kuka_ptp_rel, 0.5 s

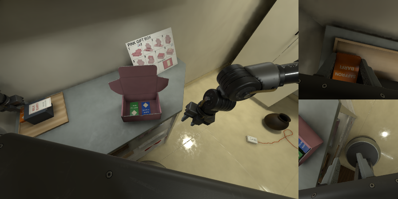R joints 100 26 -113 133 -59 -10 23, 388 -127 144, 4 21 -98, -19 -96 -21, 40. L joints 62 74 -111 29 -37 33 -69, 329 887 29, 21 16 -96, 68 -74 2, 56. Torso joints 827. Base. Head 11 54. Camera 121 15 652, 57 12 -81, 20 -98 0

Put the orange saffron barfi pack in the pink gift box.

R: PTP_REL {A1 -0.03, A2 0.04, A3 -0.01, A4 -0.06, A5 0.02, A6 0.03, A7 -0.10}
L: PTP_REL {A1 20.88, A2 12.02, A3 4.53, A4 17.48, A5 -20.22, A6 -17.98, A7 -10.99}
L: GRIP(45.5)
